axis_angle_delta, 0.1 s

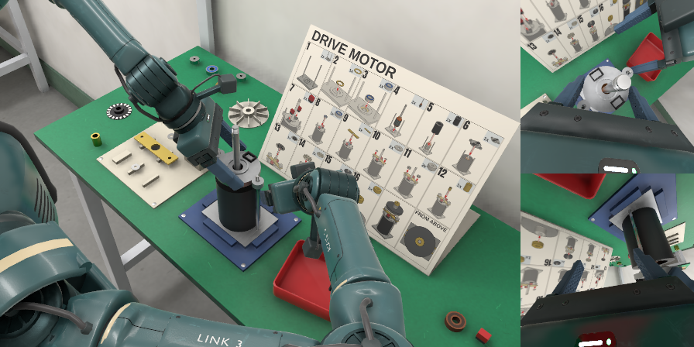R 494 -159 916, 33 61 -72, -88 48 0, 90. L 444 -72 955, 40 -42 -82, -72 -69 1, 79. Base. Camera 39 -546 1587, 48 49 -73, 72 -70 0

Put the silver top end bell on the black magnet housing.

left position: -0.1 0.1 -0.5; rotation: -0.16 0.19 0.97 0.1; gripper: 6.9
base: 0.0 0.0 0.0
